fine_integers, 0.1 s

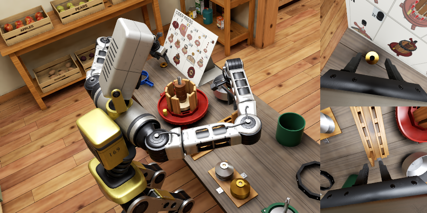R 473 -168 173, -1 0 -100, 21 98 0, 30. L 573 484 50, 34 6 -94, 18 -98 0, 68. Base. Camera -253 -817 1139, 36 63 -69, 78 -61 -16
47314,-16807,17277,-3291,-31184,-58,3018,57303,48371,4995,-30518,-2754,-5356,6797,0,0,0

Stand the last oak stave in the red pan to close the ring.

47959,-17846,16753,-2644,-31264,6,3018,57296,48412,5057,-30519,-2761,-5360,6797,-5,4,1
